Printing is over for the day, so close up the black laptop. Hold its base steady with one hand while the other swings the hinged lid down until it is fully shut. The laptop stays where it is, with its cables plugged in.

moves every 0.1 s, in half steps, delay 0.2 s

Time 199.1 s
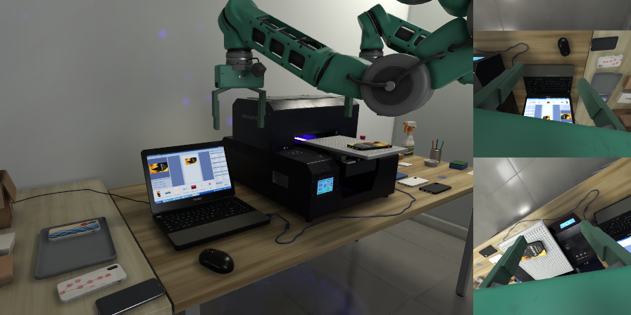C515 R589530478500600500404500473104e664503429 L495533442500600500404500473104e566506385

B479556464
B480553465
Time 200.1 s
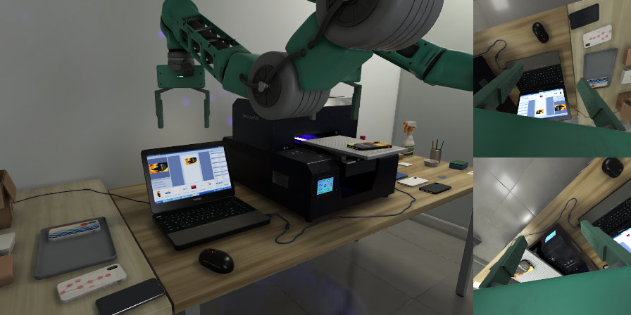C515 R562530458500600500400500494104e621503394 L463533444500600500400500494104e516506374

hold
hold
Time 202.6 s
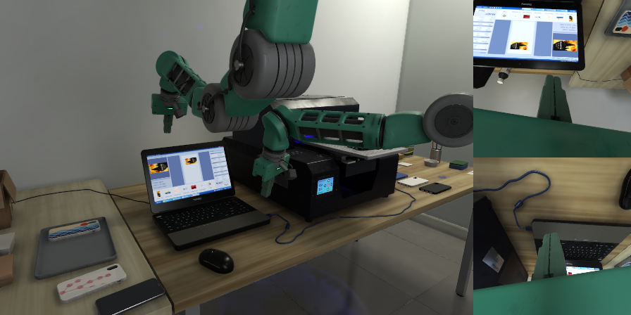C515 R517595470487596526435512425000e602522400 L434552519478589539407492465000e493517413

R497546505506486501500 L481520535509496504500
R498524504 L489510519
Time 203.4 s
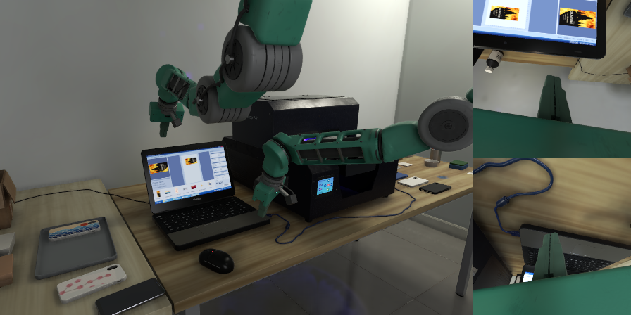C515 R515610471482594529447516417000e601524401 L428558531472585545409492460000e490514420

R498534504 L497522505
R499552506 L496534509501498498500
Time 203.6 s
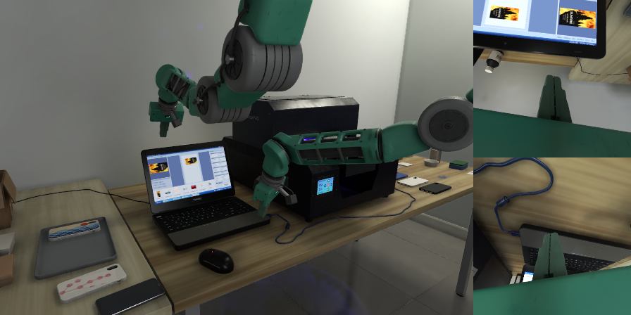C515 R515610471482594529447516417000e601524401 L428557531472585545409492460000e490514420

R497556512500498500500 L495536511
R493554519 L492538512
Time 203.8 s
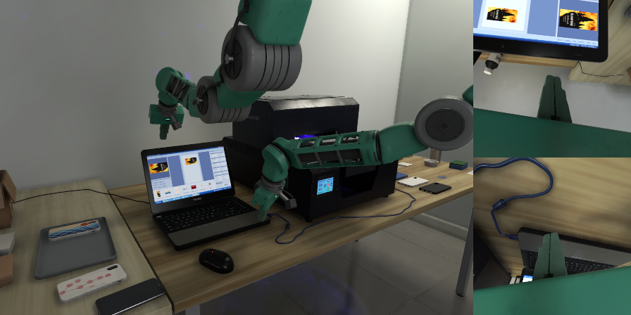C515 R515616472482594529447516417000e599524402 L427561532473585545409492460000e489514420

R487542522 L492538512
R483526525 L490538515
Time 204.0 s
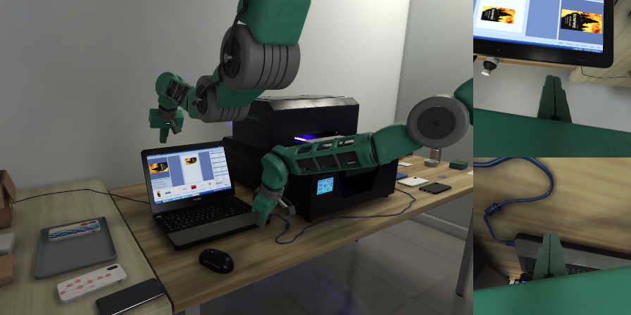C515 R515622473482594529448516416000e595522405 L427565533473585545409492459000e489513421

R486514524 L492538516
R488504521 L494534513
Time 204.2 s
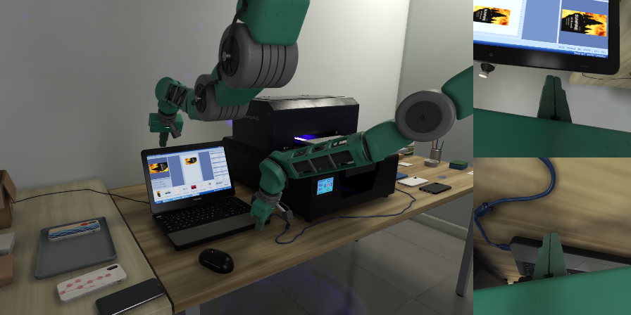C515 R513625476482594529448516416000e591519409 L426569535473585545409492459000e488512423

R492502516 L496528507
L504514491
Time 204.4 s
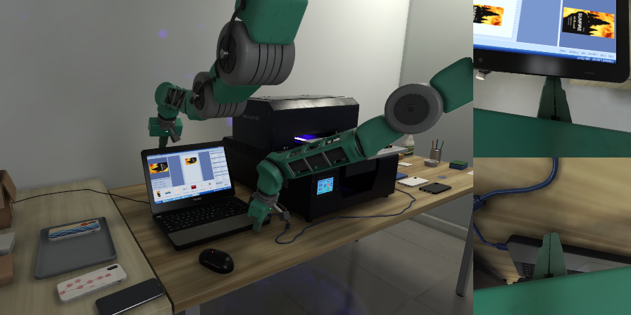C515 R512626478482594529447516416000e589518411 L425572536473585545409492459000e487512424

L512498479
L520488468498500499500
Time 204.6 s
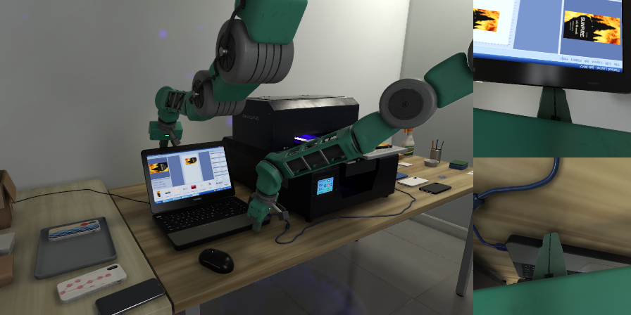C515 R512626478483594528447516416000e586515413 L425575536473585545409492459000e487511424

L527488458496500498500
L535488448495500497500
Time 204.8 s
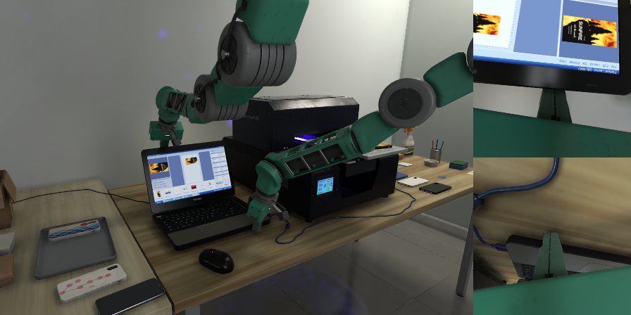C515 R512626478483594528447515416000e586515413 L427574533473585545409492459000e489515421

L541488435493500496500
L550494420492500494500
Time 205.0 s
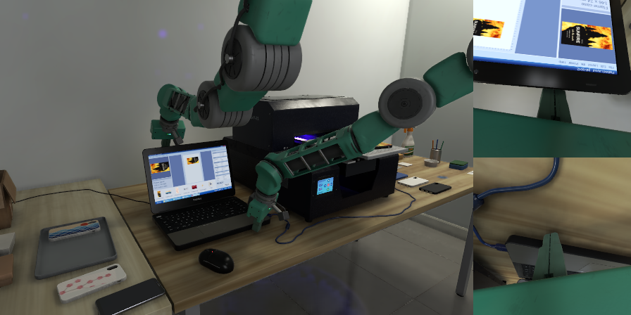C515 R512626478483594528447515416000e586515413 L430572528473586544409492459000e491518416

L559500407492500494500
L562510401490500493500
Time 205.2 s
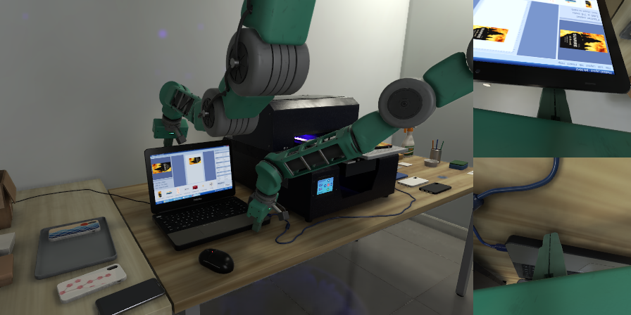C515 R512626478483594528447515416000e586515413 L433571522474587542409493459000e493520414

R492496512e492486507 L561520403489500495500
L559530407489500495500
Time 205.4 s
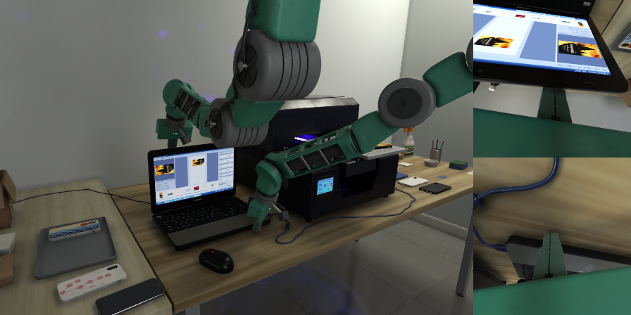C515 R512626478483594528447515416000e586515413 L439571512476588540409494459000e497524406

L557536412491500496500
L550544420492500494500
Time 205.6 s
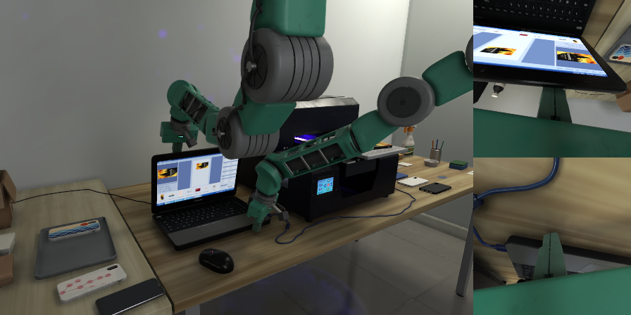C515 R512626478483594528447515416000e586514413 L445573503478590537409494460000e501528398

L546548429490500493500
L541556435490500493500
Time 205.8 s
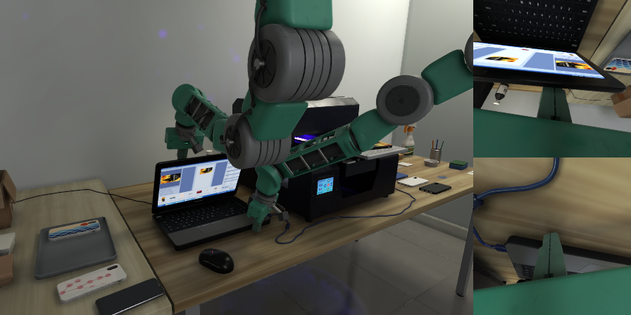C515 R512626478483594528447516416000e585513414 L452578492480592534409494460000e508531387

L538564441489500495500
L533572447491500496500
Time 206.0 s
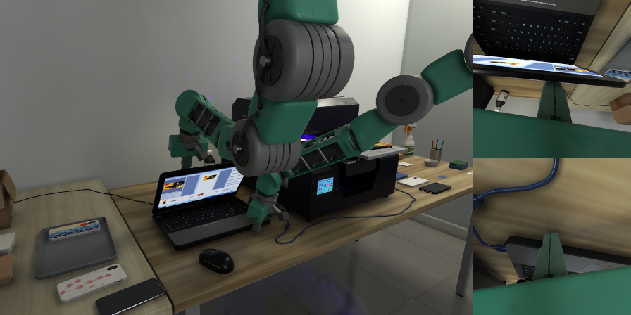C515 R512626478483594528447515416000e585513414 L456582487481593531409495460000e509532384

L529576454491500496500
L524582460492500494500
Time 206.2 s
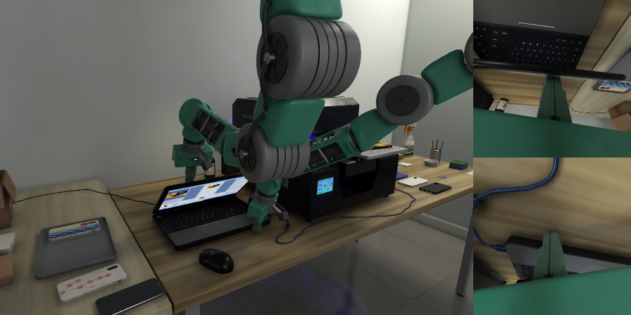C515 R512626478483594528447515416000e585513414 L460591479483595527408495460000e512533377

L519582469492500494500
R491494513 L513578478492500494500
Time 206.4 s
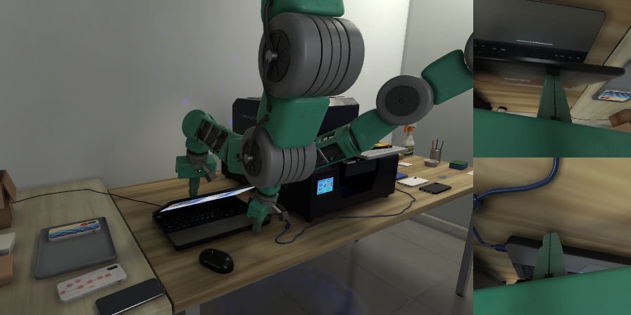C515 R512626478483594528447515416000e585514414 L463597475485596525408496460000e513534375

L510570485493500496500
L504556493495500497500
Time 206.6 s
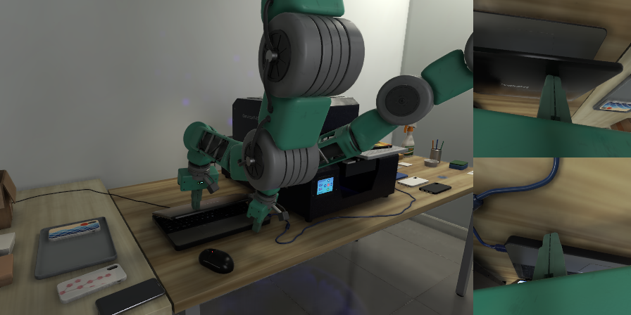C515 R512626478483594528447515416000e585514414 L465606472487597522408497460000e514534374

L501546498
L498536504498500499500
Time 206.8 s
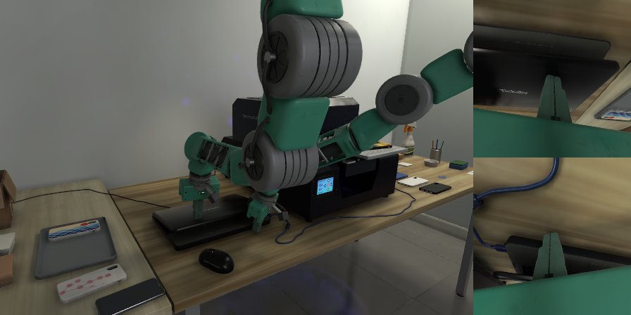C515 R512626478483594528447515416000e585513414 L466613470488597520408497460000e514535374

L498530504498500499500
L497520505
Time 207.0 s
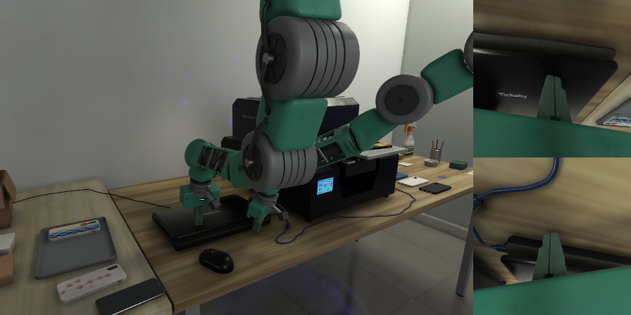C515 R512626478483594528447515416000e585513414 L466618470489598519408497460000e514535375

L498526504
hold
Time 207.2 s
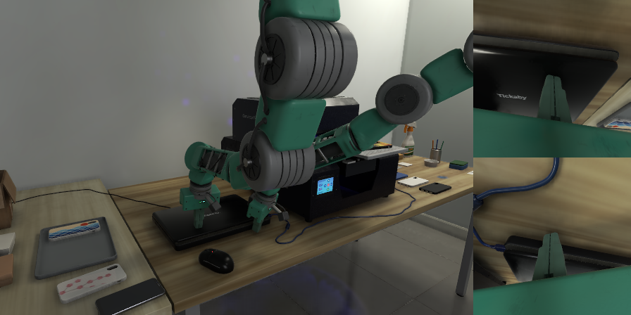C515 R512626478483594528447515416000e585513414 L466619470489598518408497460000e513535376

hold
R498480504e528532478 L499508502
R504468493502498501540e552554457 L499490502500502500540
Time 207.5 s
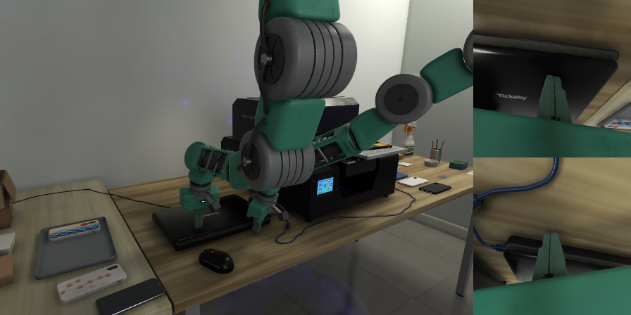C515 R512626478483594528447515417000e585513414 L466619470489598518408497460000e513535376

R512444479502498501540e569562445 L502458496502500501540
R522432464500500500540 L504420491502500501540
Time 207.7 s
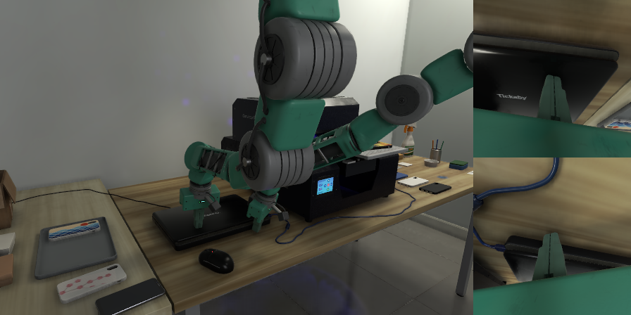C515 R512626478483594528447516416000e587515413 L466619470490598517408497460000e513535376

R524418460500500500540 L509404482502500501540
R522416464500500500540 L514406476500500500540
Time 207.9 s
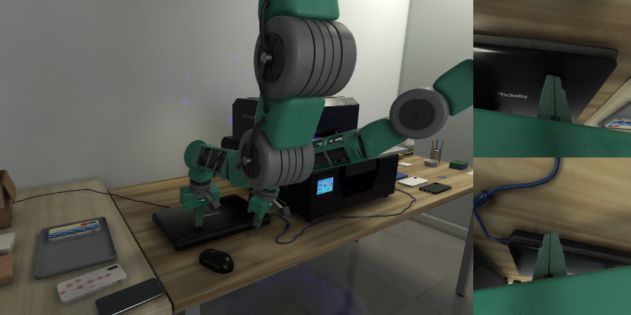C515 R513619476482594529448516416000e597524405 L466614470490598518408497461003e514534374

R519412471500500500540 L516408472500500500540
R516410472500500500540 L520410468500500500540
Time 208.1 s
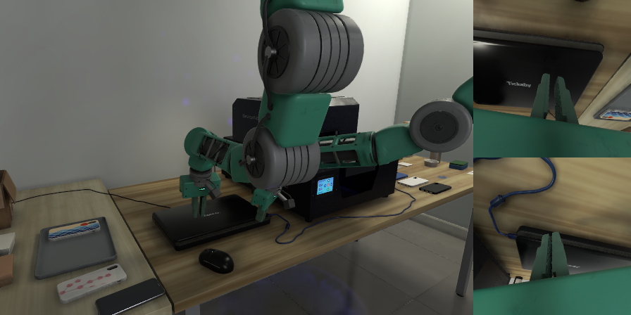C515 R515613473482594529448516416008e600526402 L467606468490598518408498461016e515533372

R514418476500500500540 L521420466498500499540
R511428481500500500540 L520432468498500499540
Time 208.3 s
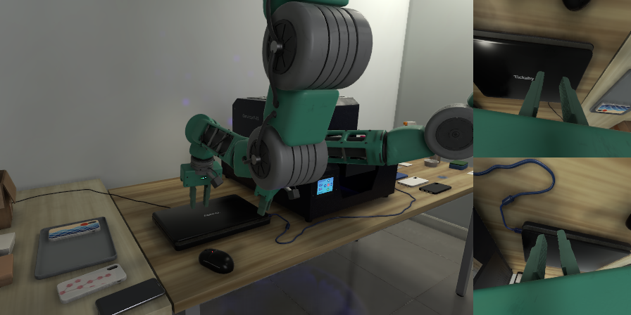C515 R517601469482594529448516416030e607528397 L469595464489598519408498461038e518532366

R509444487500500500540 L514448476500500500540
R505456489500500500540 L511462481500500500540
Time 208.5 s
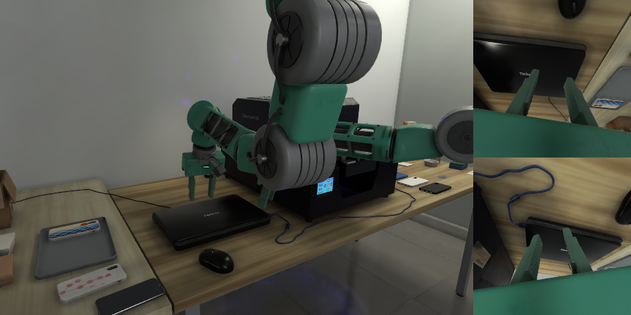C515 R519593467482594529448516416048e609529395 L471587461490598518408498461056e519530363

R505476494499500497540 L508480488498500499534
R501490498498500499533 L504490495
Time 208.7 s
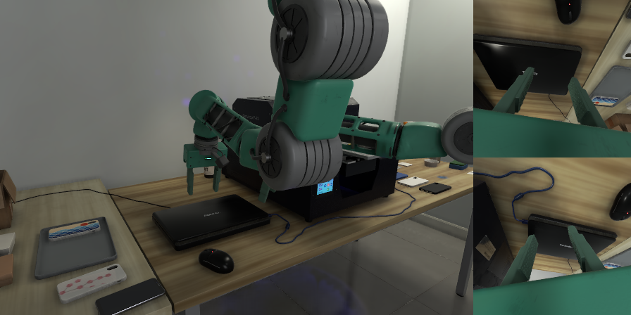C515 R519589466481594529448516416062e610529394 L473583459489598519408498461070e520530362

hold
R500502500500500500500
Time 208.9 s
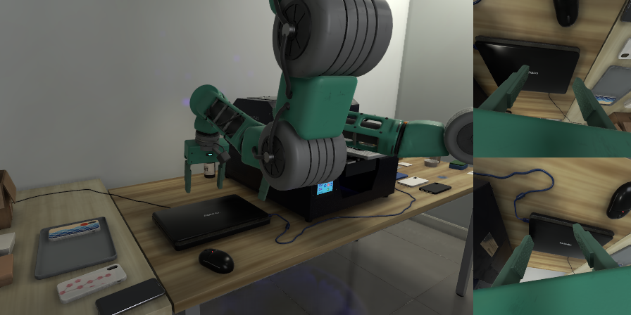C515 R520585465482594529448516416084e610528394 L474580457490598518408498461092e520529361

hold
R500500500
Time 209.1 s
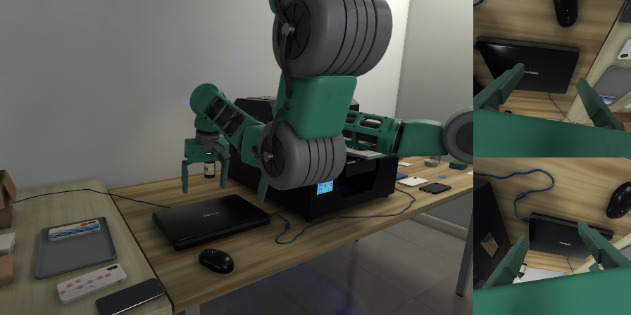C515 R520586465482594529448515416102e610528394 L474580457490598518408498461104e520529361

hold
hold
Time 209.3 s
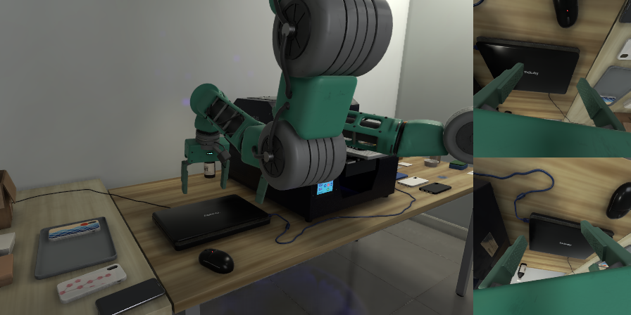C515 R520586465482594529448516416104e610528394 L474580457490598518408498461104e520529361

hold
hold
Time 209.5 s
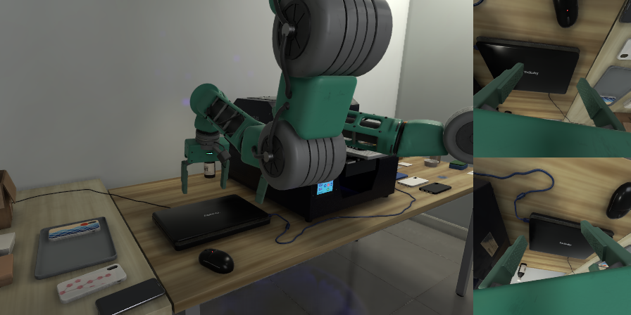C515 R520586465482594529448516416104e610528394 L474580457490598518408498461104e520529361

hold
hold
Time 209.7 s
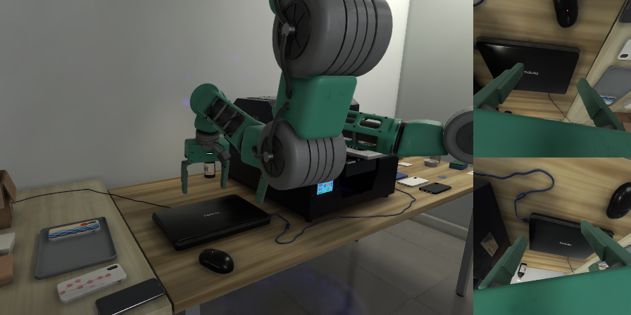C515 R520586465482594529448516416104e610528394 L474580457490598518408498461104e520529361

hold
hold
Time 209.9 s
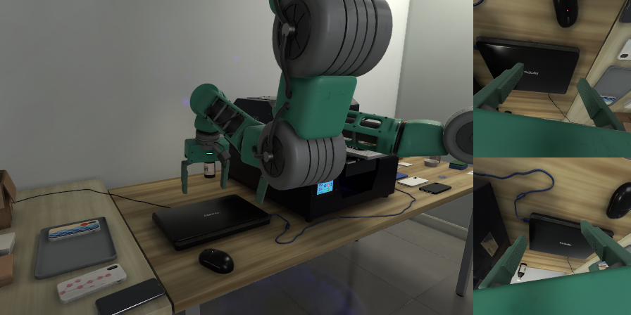C515 R520586465482594529448516416104e610528394 L474580457490598518408498461104e520529361

done
